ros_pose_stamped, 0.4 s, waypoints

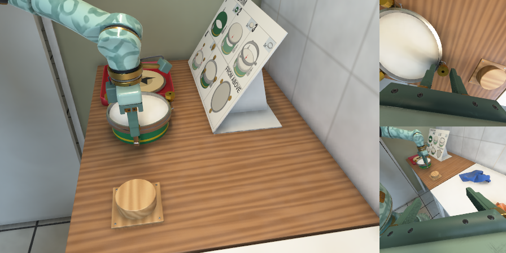R 361 -187 276, 35 81 -47, 94 -34 11, 110. L 432 404 77, 1 0 -100, 25 -97 0, 36. Base. Camera 570 -142 504, -1 79 -62, 100 2 0
right_pose: {position: {x: 0.3606, y: -0.1865, z: 0.2761}, orientation: {x: -0.684, y: -0.516, z: -0.446, w: 0.256}}
right_gripper: {position: 0.1100}
left_pose: {position: {x: 0.4316, y: 0.4036, z: 0.0766}, orientation: {x: -0.992, y: -0.125, z: -0.004, w: 0.002}}
left_gripper: {position: 0.0358}
base: {forward: 0.0000, left: 0.0000, turn_left: 0.000}

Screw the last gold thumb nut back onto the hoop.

right_pose: {position: {x: 0.3607, y: -0.1866, z: 0.2760}, orientation: {x: -0.684, y: -0.516, z: -0.447, w: 0.256}}
left_pose: {position: {x: 0.4319, y: 0.4033, z: 0.0770}, orientation: {x: -0.848, y: -0.529, z: -0.006, w: 0.002}}
